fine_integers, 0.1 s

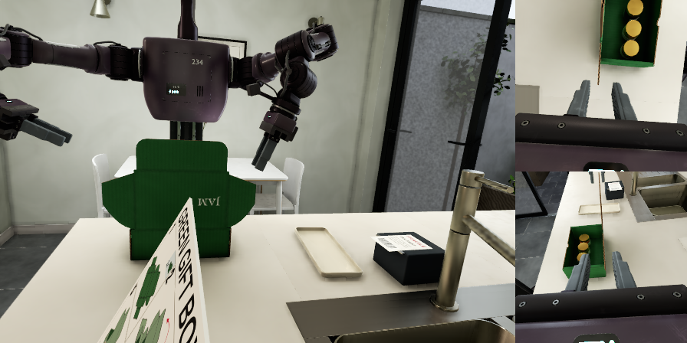R 578 -244 279, 0 91 -42, 100 0 0, 30. L 577 170 236, 0 -38 -93, -100 0 0, 30. Base. Camera 1302 9 388, -95 21 -22, 20 98 7
57779,-24412,27913,-15246,-15225,-9686,3029,57685,16990,23633,20123,-20113,3939,2961,0,0,0

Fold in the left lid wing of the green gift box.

57686,-21447,27926,-15247,-15231,-9694,3029,57545,16427,22486,20125,-20119,3949,2961,3,14,3
